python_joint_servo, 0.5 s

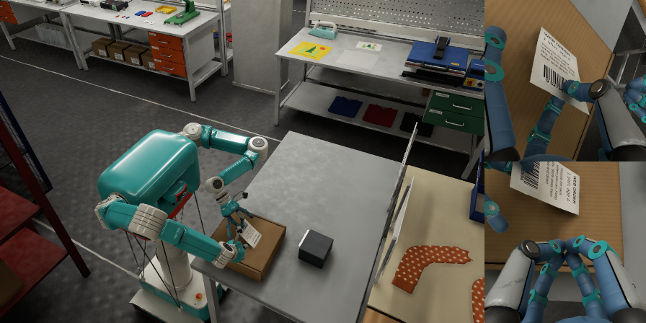R joints 124 41 -143 96 -151 -36 23, 486 -82 943, -2 67 -74, 72 -51 -47, 4, tips 0 -8 123, 9 0 124, 0 9 123, -10 0 123. L joints 81 34 -77 128 -143 92 104, 430 29 932, 68 -19 -70, 71 -2 70, 0, tips 0 6 121, 76 0 122, 0 -3 122, -83 0 119. Torso joints 396. Base. Camera 892 -790 2131, -36 66 -66, 89 46 -3
right.servo_j([2.165, 0.711, -2.491, 1.671, -2.644, -0.626, 0.405])
right.gripper.move(0.004)
right.move_thumb(0.000, -0.008, 0.123)
right.move_index(0.009, 0.000, 0.124)
right.move_middle(0.000, 0.009, 0.123)
right.move_ring(-0.010, 0.000, 0.123)
left.servo_j([1.416, 0.593, -1.338, 2.233, -2.504, 1.603, 1.819])
left.gripper.move(0.000)
left.move_thumb(0.000, 0.006, 0.121)
left.move_index(0.076, 0.000, 0.122)
left.move_middle(0.000, -0.003, 0.122)
left.move_ring(-0.083, 0.000, 0.119)
torso.move(0.396)
base.move(0.000, 0.000, 0.000)

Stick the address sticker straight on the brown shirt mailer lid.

right.servo_j([2.118, 0.577, -2.417, 1.613, -2.583, -0.546, 0.429])
right.move_ring(-0.009, 0.000, 0.123)
left.servo_j([1.368, 0.562, -1.392, 2.259, -2.584, 1.630, 1.863])
left.move_thumb(0.000, -0.007, 0.113)
left.move_index(0.077, 0.000, 0.122)
left.move_middle(0.000, 0.009, 0.114)
left.move_ring(-0.085, 0.000, 0.117)
